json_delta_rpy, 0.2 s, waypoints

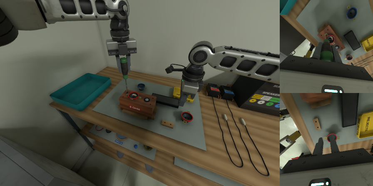R 425 -185 995, 1 -1 -100, 94 -35 1, 22. L 526 75 1101, 1 -1 -100, 28 -96 1, 29. Base. Head 0 40. Camera 124 1 1295, 77 1 -64, 1 -100 0

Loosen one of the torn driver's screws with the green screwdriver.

{"right": {"position": {"x": 0.2, "y": -0.1, "z": -0.7}}, "left": {"position": {"x": -0.8, "y": 0.1, "z": -6.0}, "rotation": {"roll": -0.3, "pitch": 1.1, "yaw": 30.0}, "grip": 0.00}}
